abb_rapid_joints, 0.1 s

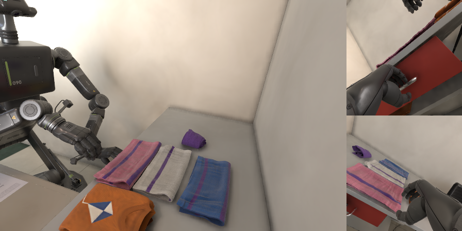R joints 52 27 -40 97 25 -63 37, 632 -109 892, 31 19 -93, 93 15 34, 40, tips 15 20 124, 21 74 125, 4 75 125, -13 75 122, -27 77 109. L joints 47 13 -90 68 -49 -75 117, 602 67 696, 78 13 -61, -60 -10 -79, 27, tips 15 -26 125, 21 -68 125, 4 -68 125, -13 -69 122, -27 -71 109. Torso joints 239. Base. Camera 1110 -492 1304, -38 83 -40, 89 45 9
T_ROB_R: MoveAbsJ [51.7,26.5,-40.3,96.5,25.4,-63.1,36.6], vmax, fine, tool0;
T_ROB_R: g_MoveTo 39.9;
T_ROB_R: Set_thumb [15.0,19.6,124.5];
T_ROB_R: Set_index [21.0,74.4,125.3];
T_ROB_R: Set_middle [3.8,74.5,125.3];
T_ROB_R: Set_ring [-12.9,74.8,121.9];
T_ROB_R: Set_little [-27.1,76.8,108.9];
T_ROB_L: MoveAbsJ [47.3,13.5,-89.9,67.6,-48.7,-75.0,116.6], vmax, fine, tool0;
T_ROB_L: g_MoveTo 27.0;
T_ROB_L: Set_thumb [15.3,-25.7,124.6];
T_ROB_L: Set_index [20.9,-67.9,125.1];
T_ROB_L: Set_middle [3.8,-67.6,125.2];
T_ROB_L: Set_ring [-12.8,-68.7,121.9];
T_ROB_L: Set_little [-27.4,-70.6,109.1];
Set_torso [239.3];
Set_base [0.0,0.0,0.0];

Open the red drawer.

T_ROB_R: Set_thumb [14.5,20.2,124.5];
T_ROB_R: Set_index [21.0,74.0,125.3];
T_ROB_R: Set_middle [3.9,74.1,125.2];
T_ROB_R: Set_ring [-12.8,74.3,121.9];
T_ROB_R: Set_little [-27.0,77.0,108.9];
T_ROB_L: g_MoveTo 22.7;
T_ROB_L: Set_thumb [15.3,-30.7,124.6];
T_ROB_L: Set_index [20.9,-64.9,125.1];
T_ROB_L: Set_middle [3.8,-63.6,125.2];
T_ROB_L: Set_ring [-12.8,-63.7,121.9];
T_ROB_L: Set_little [-27.4,-66.6,109.1];
Set_base [-0.1,0.0,0.0];
